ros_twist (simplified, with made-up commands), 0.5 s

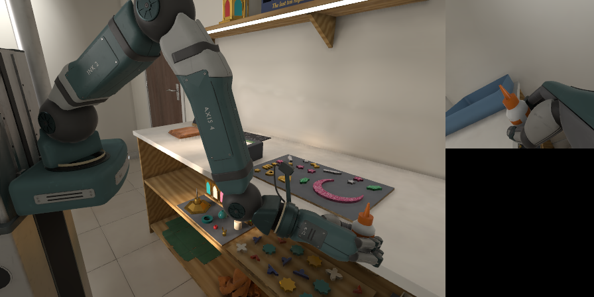R 612 -331 86, 94 7 -33, 8 -100 0, 8, tips 15 32 123, 20 55 125, 4 55 125. Base. Camera 281 -610 379, 21 92 -32, 97 -23 -2

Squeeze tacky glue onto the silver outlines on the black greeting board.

twist: {linear: {x: 0.000, y: 0.000, z: 0.000}, angular: {x: 0.00, y: 0.00, z: 0.00}}
gripper: {position: 0.000}
thumb: {thumb_x: 0.000, thumb_y: 0.000, thumb_z: 0.000}
index: {index_x: 0.000, index_y: 0.000, index_z: 0.000}
middle: {middle_x: 0.000, middle_y: 0.000, middle_z: 0.000}
cmd_vel: {linear: {x: -0.063, y: 0.000}, angular: {z: 0.019}}
